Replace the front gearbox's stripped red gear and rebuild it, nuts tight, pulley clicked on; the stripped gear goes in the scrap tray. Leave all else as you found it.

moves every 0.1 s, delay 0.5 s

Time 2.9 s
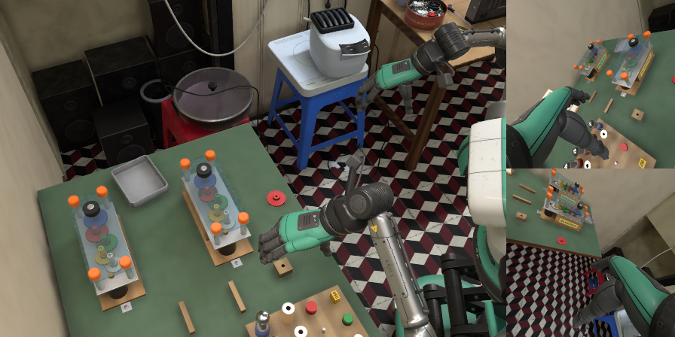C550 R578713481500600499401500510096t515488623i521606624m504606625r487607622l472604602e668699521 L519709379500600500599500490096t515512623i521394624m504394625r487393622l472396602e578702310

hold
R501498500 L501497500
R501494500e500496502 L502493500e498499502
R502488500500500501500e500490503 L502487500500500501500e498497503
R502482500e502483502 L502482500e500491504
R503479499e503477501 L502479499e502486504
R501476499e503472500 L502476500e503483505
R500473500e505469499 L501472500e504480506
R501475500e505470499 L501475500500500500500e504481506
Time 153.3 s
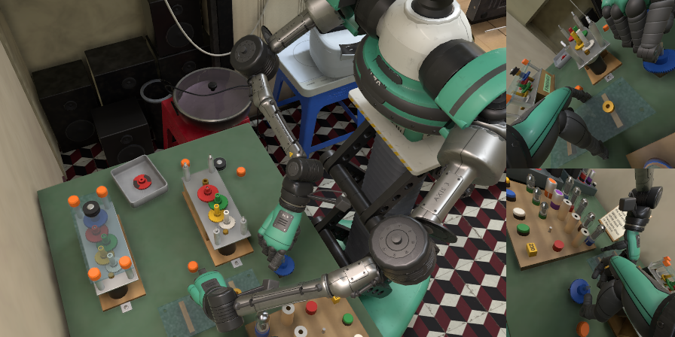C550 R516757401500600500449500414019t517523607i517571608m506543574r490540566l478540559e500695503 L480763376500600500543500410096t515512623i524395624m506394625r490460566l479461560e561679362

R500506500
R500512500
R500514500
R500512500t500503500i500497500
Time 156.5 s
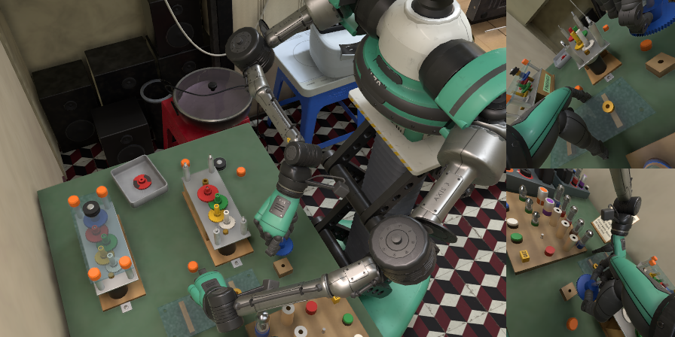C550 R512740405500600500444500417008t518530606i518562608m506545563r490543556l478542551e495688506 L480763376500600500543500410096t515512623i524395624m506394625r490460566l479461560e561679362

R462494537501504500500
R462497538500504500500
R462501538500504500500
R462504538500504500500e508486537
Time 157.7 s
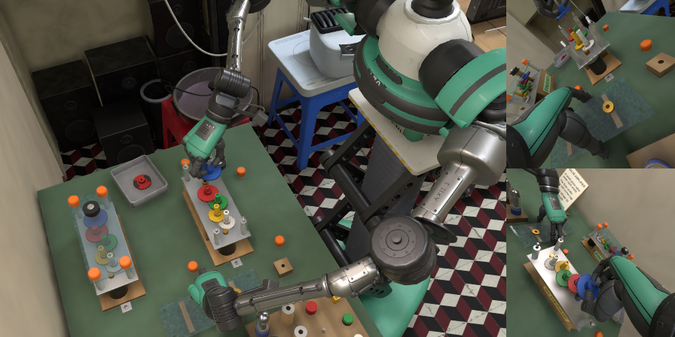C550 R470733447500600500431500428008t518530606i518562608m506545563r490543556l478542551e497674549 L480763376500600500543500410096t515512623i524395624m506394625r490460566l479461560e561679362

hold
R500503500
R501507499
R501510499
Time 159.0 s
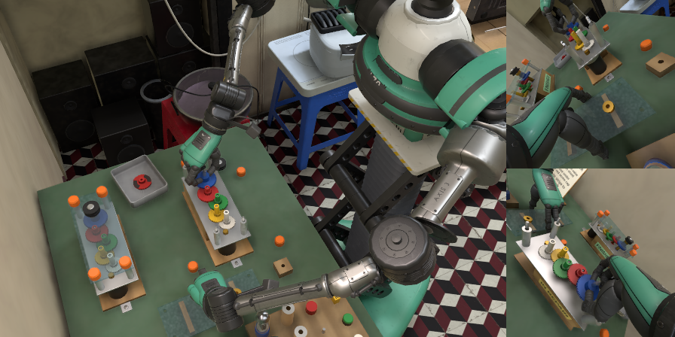C550 R469743448500600500429500429008t517530606i518562608m506545563r490543556l478542551e498677548 L480763376500600500543500410096t515512623i524395624m506394625r490460566l479461560e561679362

Rt500499500i500501500 L501498499t500492501i500505501m500506500
R500500500500499500500t500498500i500502500 L500498500500499500500t500491501m500506500
R500499501t500497500i500502499 L500499500i500505500m500506500
R500497501t500497500i500503500 Lt500497501i500501501m500502501
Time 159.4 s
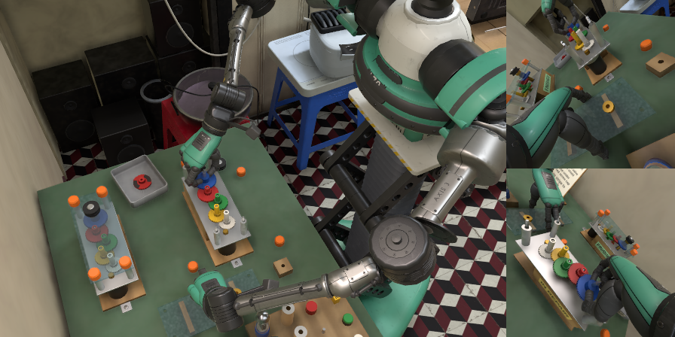C550 R469743448500600500429500429008t517530607i518562608m506545563r490543556l478542551e498677548 L480763376500600500543500410096t515512623i524395624m506394625r490460566l479461560e561679362

R500491500t500496500i499505500m500499504r500499504l500499503 Lt500490502i499504501m500505501r500500498l500500498
R501485500i499504500m500499506 Lt500482503i499507502m500507501r500500497
R501482500m500500506r500498507l501498506 Lt500481502i499510502m500508500l501500497
R500483500m500500506l500499504 Li500508501r500500497
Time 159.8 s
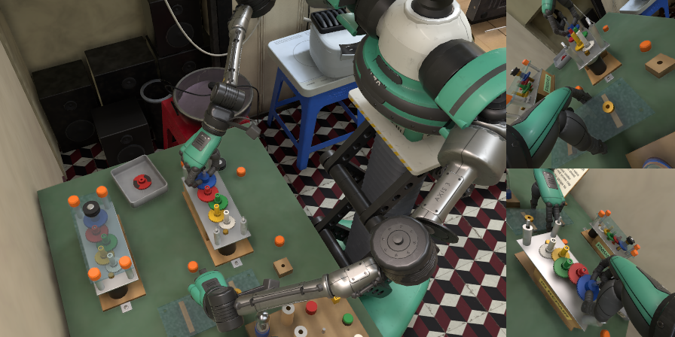C550 R469743448500600500430500428012t517528607i518565608m506545563r490543556l478542551e498677549 L480763376500600500543500410090t515505624i524400625m506400625r490460566l479461560e561679361

R500489500m500500505r500501503l500500503 Lt501481502r500500497l501499498
Rm500499504r500500502l500500502 Li500507501r500500497l500500498
Rr500500502 Lr500500497l500500498
Rm500500501
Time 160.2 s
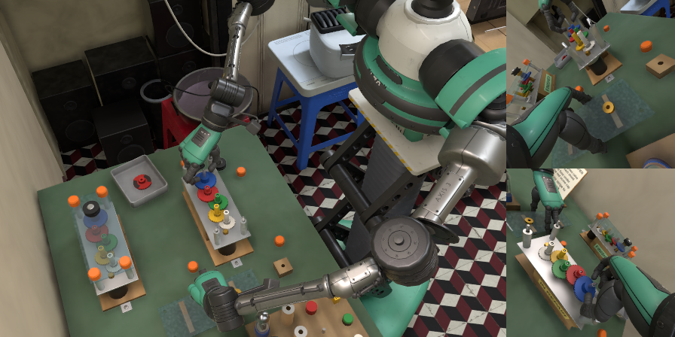C550 R469738448500600500430500428017t517524607i517569608m506544568r490541560l478540554e498676549 L480762376500600500543500410088t515505625i523401626m506402626r490460564l479461557e561679361

Rr500499501l501500501 Lr500499497l500499498
Rr500499501
hold
R500501500 Lr500499498l500499498
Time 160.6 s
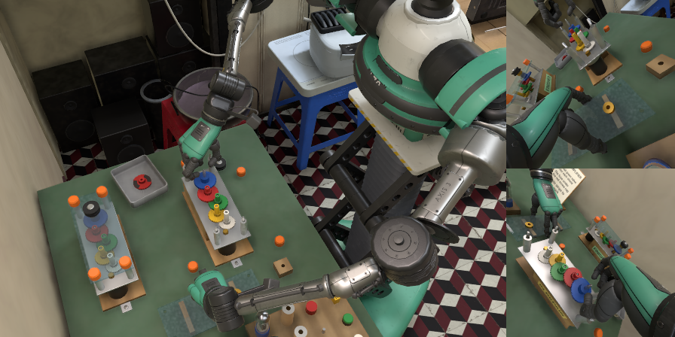C550 R469735448500600500430500428017t517524607i517569608m506543574r490541565l478540558e498675550 L480762376500600500543500410088t515505625i524401626m506402626r490460560l479461554e561679361

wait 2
Lr499498499l500499500
hold
R500494500500497500500e498492501 L501498500
R500485500500491501500e499489505 L501494500
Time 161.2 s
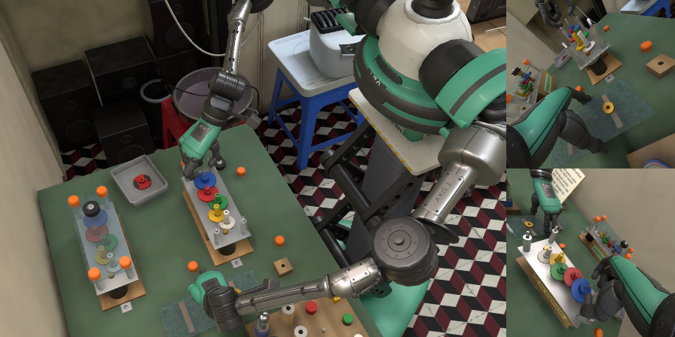C550 R469736448500600500430500428017t517524607i517570608m506544574r490540566l479540559e498675550 L480762376500600500543500410088t515505625i524401626m506402626r490458556l478459551e561679361

R500478507500487501500e502484512 L500489500
R501476519500486500500 L499484500
R502478533500486500500 L500479501
R503484544500486500500 L500475501e504484491
R503490549500486499500 L500471502
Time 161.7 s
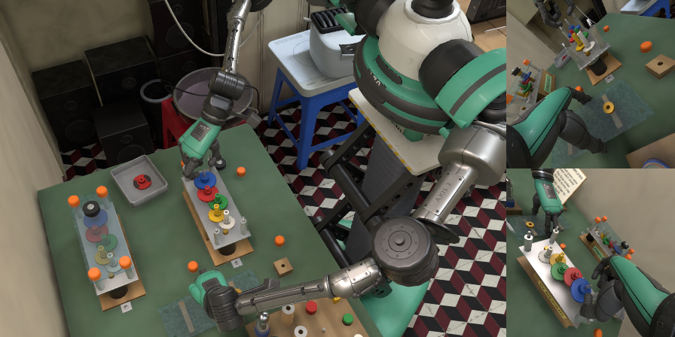C550 R469733448500600500434500425017t517524607i517570608m506544574r490540566l479540559e498672550 L480762376500600500543500410088t515505625i524401626m506402626r490457556l478458551e562678361

R502493548500486499500 L500468503
R502495541500486500500 L500468505500499500500
R502496530500486500500 L499467507500496500500
R501498518500489499500 L499469509500491499500
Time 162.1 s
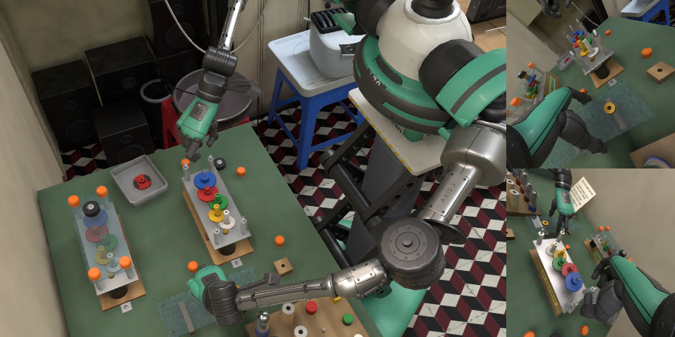C550 R469725460499600500451500413018t517524607i517570608m506544574r490540566l479540559e504664562 L480754376500600500543500410088t515505625i524401626m506402626r490457556l478458551e563674358

R500499508501494499500 L498470513500485499500e511479489
L498472516500481500500e512477489
L498475520500480500500e509477492
L498480525500479500500
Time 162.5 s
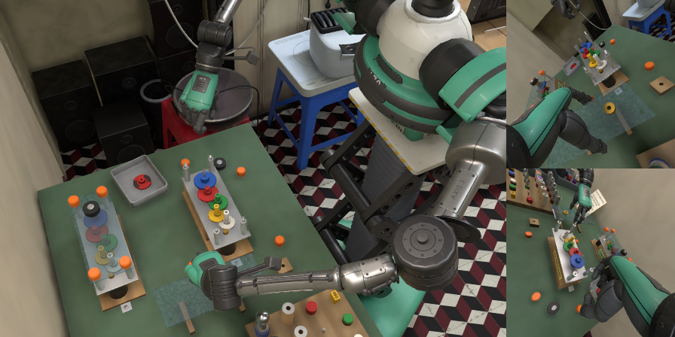C550 R470722477499600499469499405018t517524607i517570608m506544574r490540566l479540559e515657574 L480741378500600499545500411088t515505625i524401626m506402626r490457556l478458551e566667353

L497486529500479500500
L497491531500479500500
L496494532500480500500
L497496533500480500500
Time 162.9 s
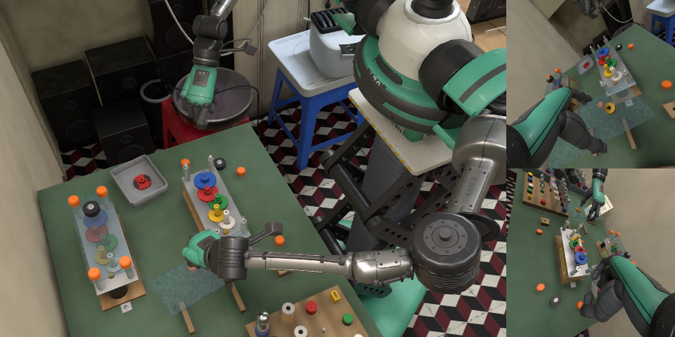C550 R470722479500600500474500403018t517524607i517570608m506544574r490540566l479540559e515657574 L479730385500600499565499424088t515505625i524401626m506402626r490457556l478458551e571658349

L497497533500479500500e482480512
L497497533500479500500
L496496532500479500500
L496496532500479500500
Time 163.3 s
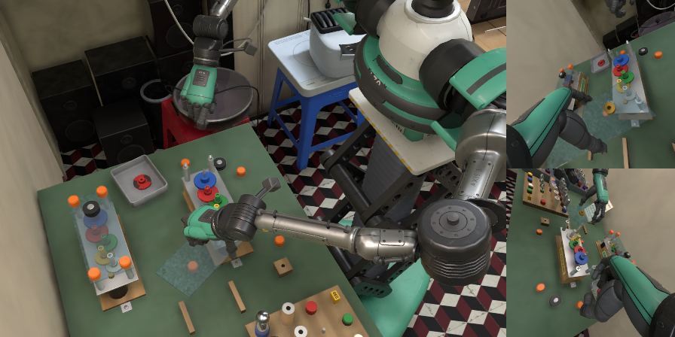C550 R470722479500600500474500403018t517524607i517570608m506544574r490540566l479540559e515657574 L477726397500600499584499446088t515505625i524401626m506402626r490457556l478458551e569650350

L496496532501479501500
L496496533500479501500
L497497533500479500500e474503524
L497498532500479500500e473502528
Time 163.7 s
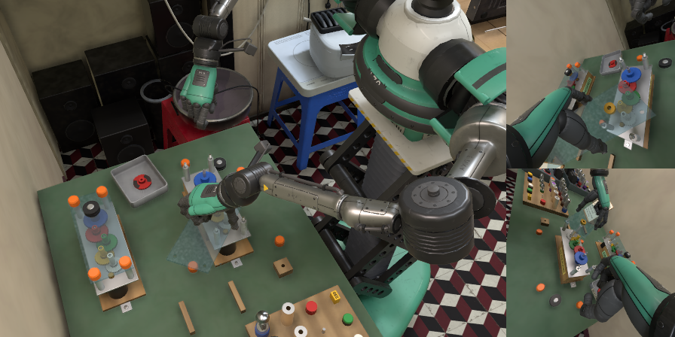C550 R470722479500600500474500403018t517524607i517570608m506544574r490540566l479540559e515657574 L476724411501600499596499473088t515505625i524401626m506402626r490457556l478458551e561644355

L497500529500479500500e475504529
L497502525500480500500e478506528
L498504519500480500500e480507528
L499506513500483500500
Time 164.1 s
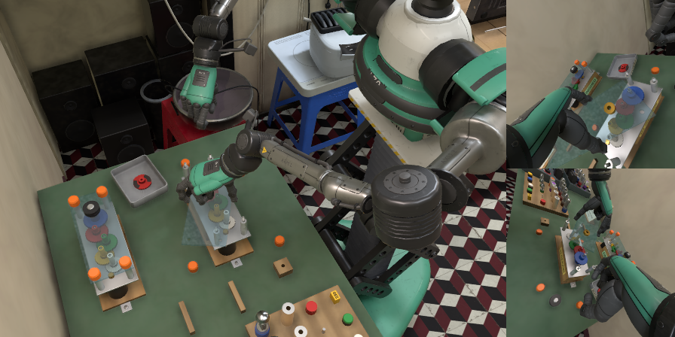C550 R470722479500600500474500403018t517524607i517570608m506544574r490540566l479540559e515657574 L475723424500600500600500502088t515505625i524401626m506402626r490457556l478458551e551646363

L500506506500489500500
L500505501500495500500
hold
hold
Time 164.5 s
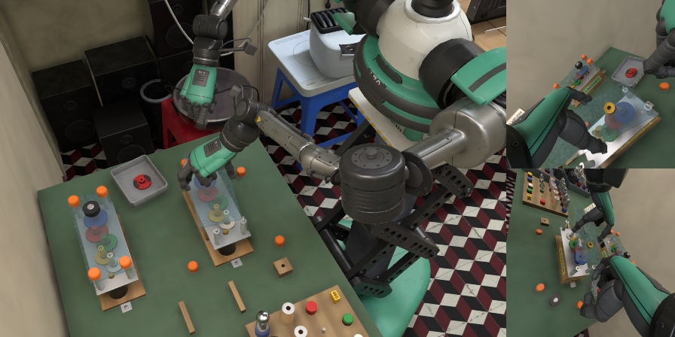C550 R470722479500600500474500403018t517524607i517570608m506544574r490540566l479540559e515657574 L473724435500600500595500531088t515505625i524401626m506402626r490457556l478458551e542648375

hold
hold
Rt501498504i500504506m500500505 Li500505501
Rt501489513i501515515m499505523
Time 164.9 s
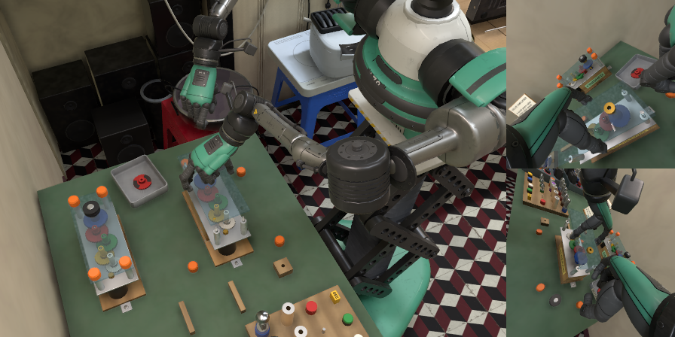C550 R470722479500600500474500403018t517524607i517570608m506544574r490540566l479540559e515657574 L473726437500600500591500541088t515505625i524401626m506402626r490457556l478458551e540650378

Rt500476517i502527516m498522542
Rt498469511i506526509m497554543
Rt499477504i506519501m500551526
Rt498489499m503538507
Rt499496499i502503499m503517500
hold
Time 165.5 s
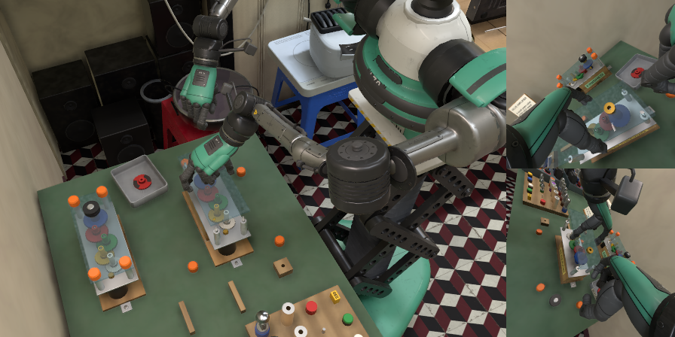C550 R470722479500600500474500403031t518517616i517581620m506545590r490540566l479540559e515657574 L473726436500600500591500541088t515505625i524401626m506402626r490457556l478458551e540650378

hold
L501503499504499502500
Rt500499500 L502506498508499504500
L502508498507499503500
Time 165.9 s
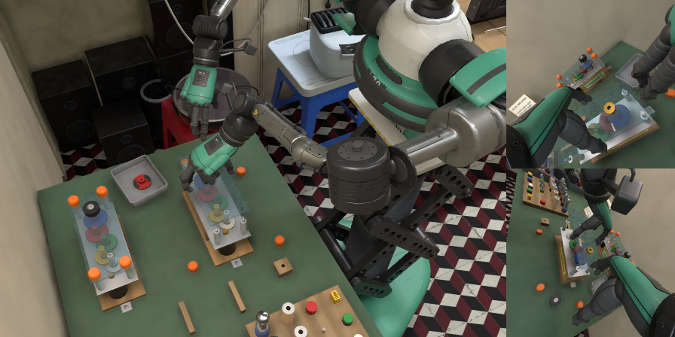C550 R470722479500600500474500403096t516489623i523604625m506601626r490540566l479540559e515657574 L473726436500600500591500541088t515505625i524401626m506402626r490457556l478458551e540650378

L501506499
L500506501501500500500
L500505501
L500503500
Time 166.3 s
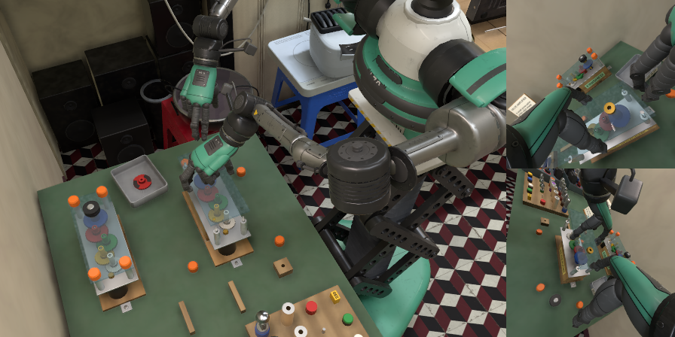C550 R470722479500600500474500403096t515488623i523603625m507606626r490540566l479540559e515657574 L473727436499600504591500541088t515505625i524401626m506402626r490457556l478458551e542652376

hold
hold
hold
L500500500
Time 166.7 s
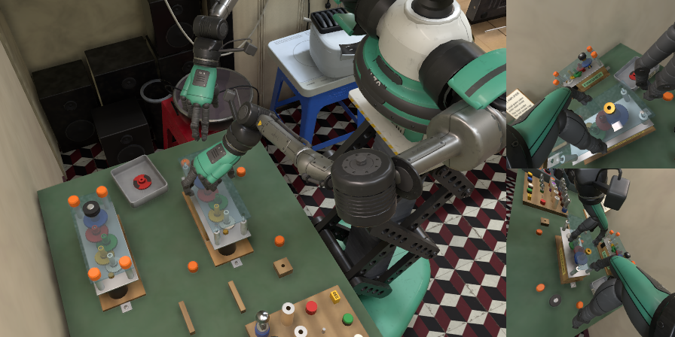C550 R470722479500600500474500403096t515488623i523603625m507606626r490540566l479540559e515657574 L474730436497600508591499542088t515505625i524401626m506402626r490457556l478458551e542654375

hold
L500501500
L500501500
L501501500
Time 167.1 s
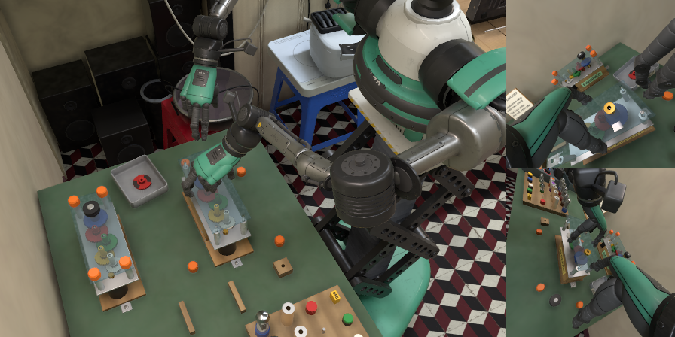C550 R470722479500600500474500403096t515488623i523603625m507606626r490540566l479540559e515657574 L474731436497600508591499542088t515505625i524401626m506402626r490457556l478458551e542654375

L501501500
L501501500
L500501500
hold
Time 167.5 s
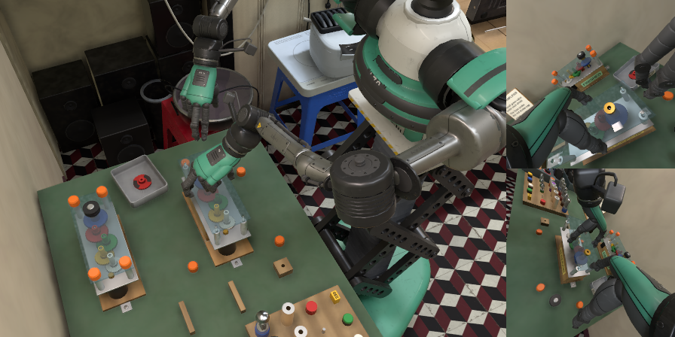C550 R470722479500600500474500403096t515488623i523603625m507606626r490540566l479540559e515657574 L473732436497600508591499542088t515505625i524401626m506402626r490457556l478458551e542655375

L500500500
hold
hold
hold
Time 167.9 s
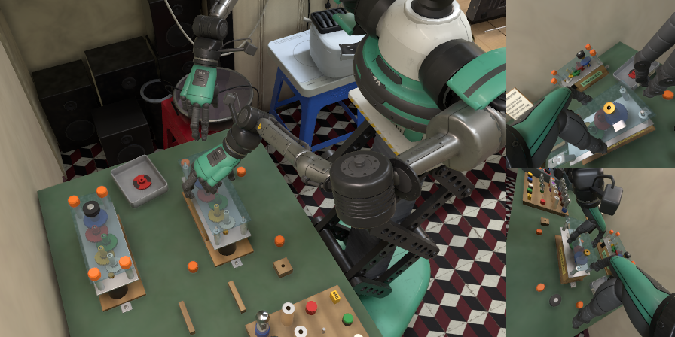C550 R470722479500600500474500403096t515488623i523603625m507606626r490540566l479540559e515657574 L474732436497600508591499542088t515505625i524401626m506402626r490457556l478458551e542655375

hold
L500502500500500501500
L500505500500500502500
L500505500
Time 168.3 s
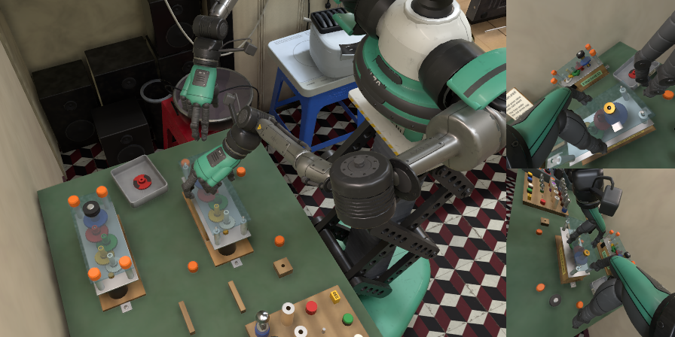C550 R470722479500600500474500403096t515488623i523603625m507606626r490540566l479540559e515657574 L474732436497600508591499542088t515505625i524401626m506402626r490457556l478458551e542655375

L500503500
L501502500
L502501500499500500500
L501500500
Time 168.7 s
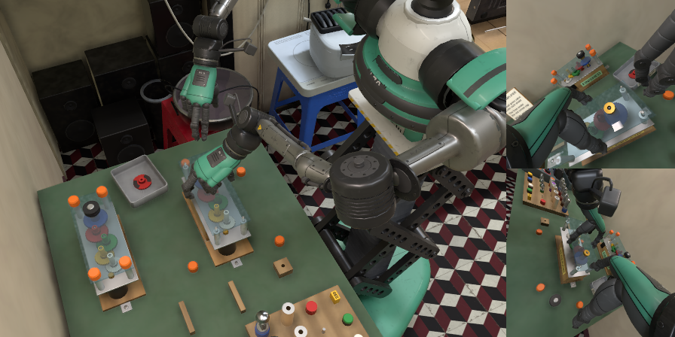C550 R470722479500600500474500403096t515488623i523603625m507606626r490540566l479540559e515657574 L473734436496600508591500542088t515505625i524401626m506402626r490457556l478458551e542656375

Lt502480502e499496501
hold
hold
L500500500
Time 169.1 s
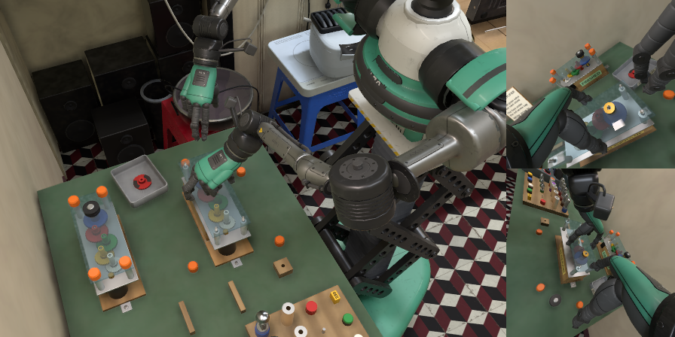C550 R470722479500600500474500403096t515488623i523603625m507606626r490540566l479540559e515657574 L474735436495600508591501542088t515505625i524401626m506402626r490457556l478458551e542657375

L500500501
L500501501
L500501500
hold
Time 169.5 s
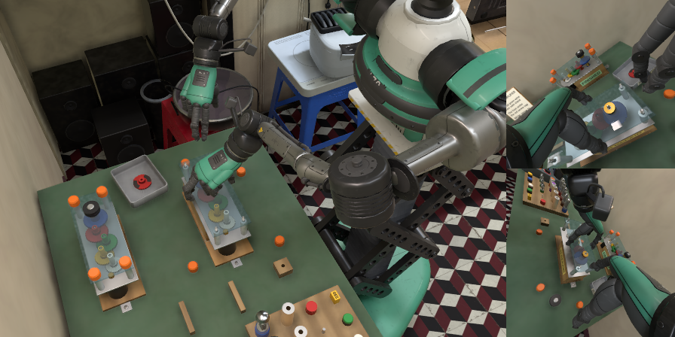C550 R470722479500600500474500403096t515488623i523603625m507606626r490540566l479540559e515657574 L474735436495600508591501542088t515505625i524401626m506402626r490457556l478458551e542656376

hold
hold
R502501500t500506501i500497500m500496499 Lt500488502i500503501m500504500
R505503499t500512501i500491500m500490499 L500500499500499500500t500498500i500501500m500501500
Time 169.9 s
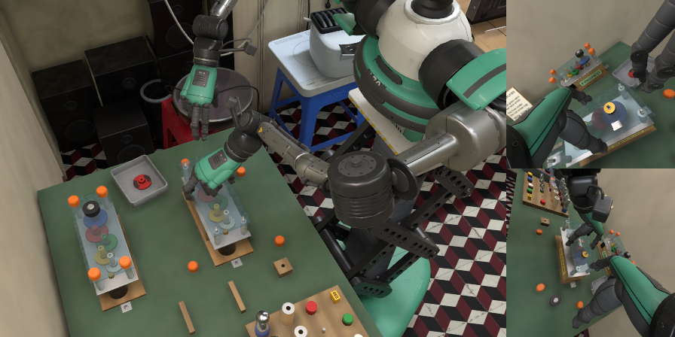C550 R470722479500600500474500403096t515488623i523603625m507606626r490540566l479540559e515657574 L474735436495600508591501542088t515505625i524401626m506402626r490457556l478458551e542656376

R508504498t500515502i500491500m500489500 L500500500499499499500t500501500i500499500m500499500
R510505498t500511501i500494499m500487501 L500500501497499498500t500501500i500498499m500498500
R513507498i500493499m500487500 L500499501495499496500t500501500m500497500
R515508497t500503498i500490500m500488500 L500497501494501496500t501501500m500497500
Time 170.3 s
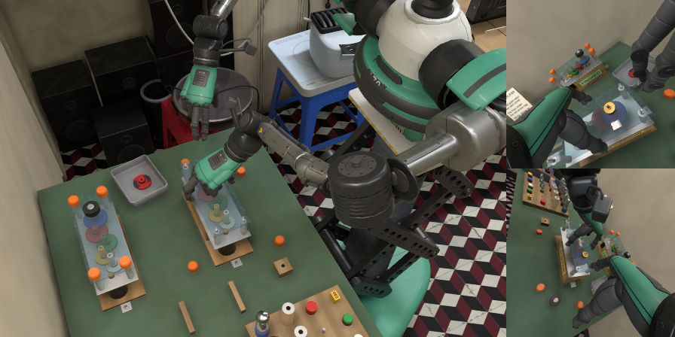C550 R471722479500600500474500403096t515489623i523601626m507605625r490540566l479540559e515657574 L474735436495600508591501542088t515505625i524401626m506402625r490457556l478458551e542656376

R517509496t500507499i500490500m500488500 L500489501495507498500t501503499m500496500
R519510496t500510500i500489500m500488500 L502480500498513499500
R519511496t500511500i500489500m500490500 L508472496500517500500e513478479
R517512496t500511500i500495500 L517469492500518500500t499494501m500503500r500503510l501503509e519475473
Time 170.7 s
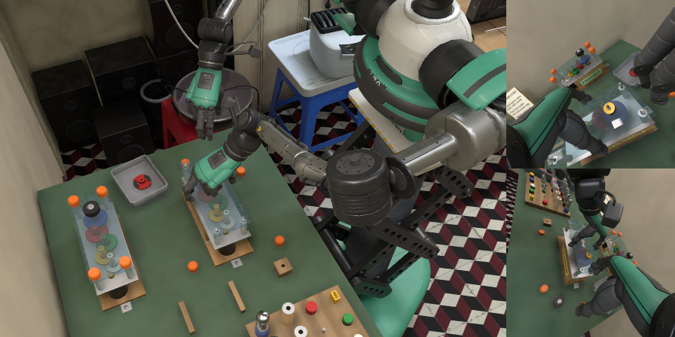C550 R475724478500600500474500403071t515504625i523590626m507589626r490540566l479540559e516657575 L474735436498600504590500543093t515508624i524401626m507400625r490457556l478458551e540656378

R515515497t500505500i500498500m500499500 L531474486500518500500t499488501i500501499m500508500e527477466
R513517498t500503499i500496499m500496499 L543482481500518499500t500485501i500505499m500511500
R510520498t500501500i500497500m500499500 L549487478501517499500t500488500i500504498m500511500r500500503
R507520498t500501500i500499500 L550488478501517499500t500488500m500512500
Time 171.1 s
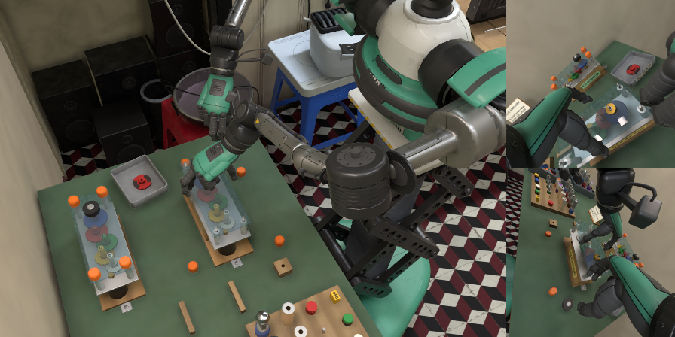C550 R482729476500600500474500404046t515514625i523576626m507574625r490540566l479540559e517658575 L475728436500600500596500528096t516510623i524403627m507396626r490457556l478458551e542651375

R506522498t500508499i500497499m500497499r500500499l500500499 L548489479500518499500t500488500i500505499m500512500e550489466
R505522499t500502500i500499500m500501500r499500500l500499501 L545493481500518499500t500488500i500511500m500512500e550491472
R503522500t500503500i500498500m500499500 L536504485500518499500t500490500i500512500m500512500
R501522500t500498501i500501501m500502501r500500501l500500501 L527518489500517499500t500493500i500511500m500505500
